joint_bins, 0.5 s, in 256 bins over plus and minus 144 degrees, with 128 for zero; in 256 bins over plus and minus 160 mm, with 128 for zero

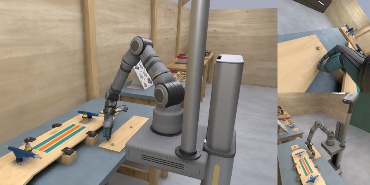R joints 34 41 17 116 29 48 -144, 364 -7 21, 0 0 -100, -19 98 0, 6, tips 13 26 105, 13 53 106, 5 37 62. Torso joints 574. Base. Camera -159 841 559, 37 -88 -29, -92 -39 1

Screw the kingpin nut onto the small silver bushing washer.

128 128 128 128 128 128 128 0 129 137 125 130 119 124 128 128 126 128 128 128 128
